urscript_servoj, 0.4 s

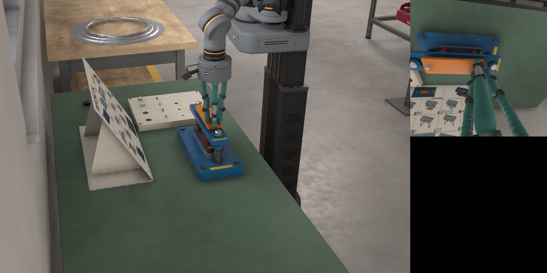R joints -101 48 65 44 -24 84 157, 335 557 165, -1 0 -100, -78 62 0, 29. Torso joints 855. Base. Camera 643 1928 879, -18 -86 -48, -98 20 1
servoj([-1.7647, 0.8443, 1.1302, 0.7723, -0.4211, 1.4746, 2.7317])
rq_move(198)
set_torso([0.855])
set_base([0.000, 0.000, 0.0000])

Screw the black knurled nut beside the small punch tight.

servoj([-1.7713, 0.8499, 1.1301, 0.7728, -0.4207, 1.4724, 2.7502])
rq_move(178)
